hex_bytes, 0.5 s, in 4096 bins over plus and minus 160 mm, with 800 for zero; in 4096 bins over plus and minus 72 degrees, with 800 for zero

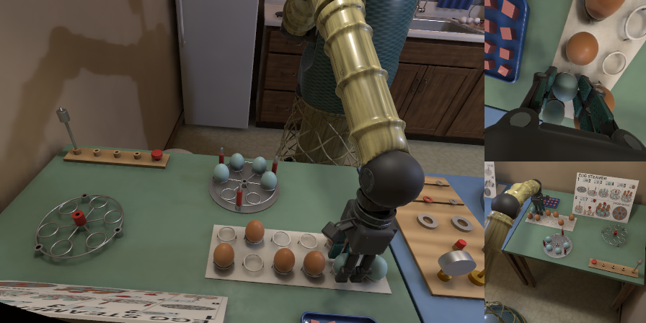R 241 498 311, 0 100 -1, -2 1 100, 41. Base. Camera 541, 4 62 78, 100 -6 0

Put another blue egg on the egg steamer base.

82B8196D47FE7FF837A74800800800
